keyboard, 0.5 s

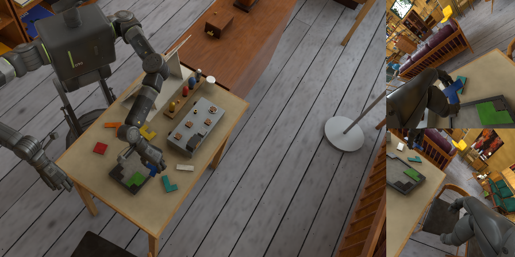R -395 1339 497, 0 100 0, 80 -1 -61, 61, tips 15 9 125, 24 84 125, 6 85 125, -9 40 66, -21 39 60. L -37 1359 587, 3 100 0, -92 2 38, 50, tips 15 -14 124, 24 -79 125, 6 -79 125, -10 -42 56, -22 -42 51. Base. Camera 1495, 9 86 50, 99 -10 0

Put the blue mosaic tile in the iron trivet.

L> a98 f71 w9 e11 j1 x15
